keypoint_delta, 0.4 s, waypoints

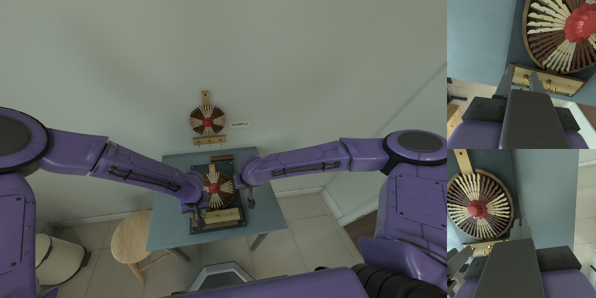R 83 569 312, -4 97 26, 99 0 16, 3. L -101 605 219, 0 100 0, 98 0 21, 38. Base. Camera 1461, 0 73 68, 100 0 0

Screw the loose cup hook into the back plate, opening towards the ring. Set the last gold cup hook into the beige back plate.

R500500500504499501495499499 L515500491499500517502500482 B500500500
